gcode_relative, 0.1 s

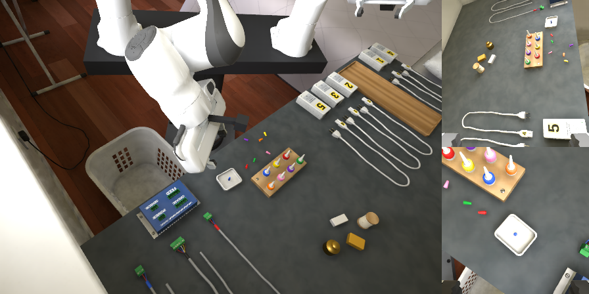R 675 -93 140, 23 52 -83, 92 -40 0, 80. L 419 347 339, 68 -49 -54, -72 -59 -38, 80. Camera 1004 -198 640, -54 19 -82, 15 98 12

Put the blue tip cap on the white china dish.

M2
